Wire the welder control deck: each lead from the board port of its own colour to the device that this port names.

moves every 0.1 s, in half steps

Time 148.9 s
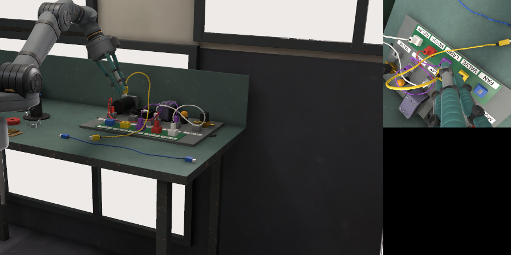C516 R436592688547585478438515423021e388526647

R489570557517522497500
R494586533513514497500
R499578515507506499500
R501564507
R498546504
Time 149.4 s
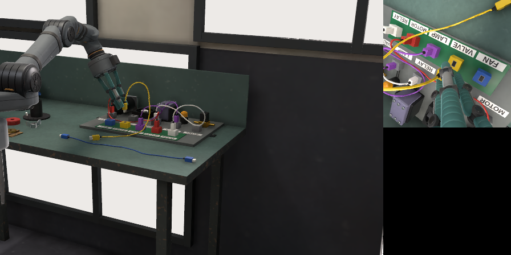C516 R434612697546586480429522433021e388540655

R500534500
R500522500
R502516501
R500508500
R500502500
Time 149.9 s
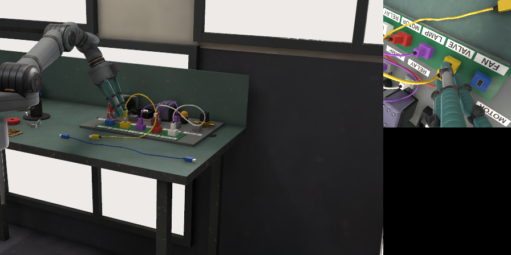C516 R434618698546586480429522433021e388543656

hold
hold
R499506502501506498500
R500512500501510498500
R501512498501508498500e502518505
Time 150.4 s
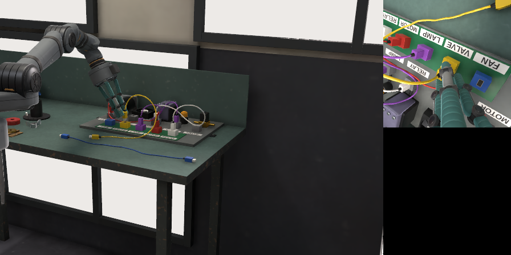C516 R434619697546586478426523437021e388544657

R503510495
R504506493
R504508493
R500508500500494500500
R501508503500490500500
